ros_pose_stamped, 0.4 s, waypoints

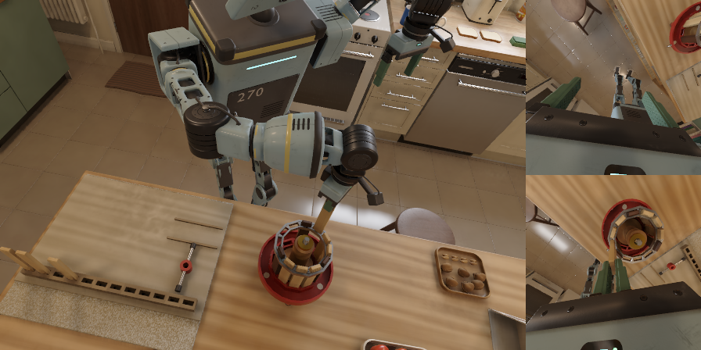R 548 -71 337, 0 0 -100, 34 -94 0, 9. L 352 251 495, 0 0 -100, 0 -100 0, 110. Base. Camera 799 -477 986, -49 36 -79, 50 86 9
right_pose: {position: {x: 0.5477, y: -0.0706, z: 0.3369}, orientation: {x: 0.985, y: 0.171, z: -0.001, w: 0.001}}
right_gripper: {position: 0.0090}
left_pose: {position: {x: 0.3516, y: 0.2508, z: 0.4949}, orientation: {x: 1.000, y: 0.001, z: 0.000, w: 0.000}}
left_gripper: {position: 0.1100}
base: {forward: 0.0000, left: 0.0000, turn_left: 0.000}

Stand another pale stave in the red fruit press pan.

right_pose: {position: {x: 0.5476, y: -0.0705, z: 0.2712}, orientation: {x: 0.985, y: 0.171, z: -0.001, w: 0.001}}
right_gripper: {position: 0.0000}
left_pose: {position: {x: 0.3518, y: 0.2507, z: 0.4948}, orientation: {x: 1.000, y: 0.001, z: 0.000, w: 0.000}}
base: {forward: 0.0000, left: -0.0001, turn_left: 0.000}
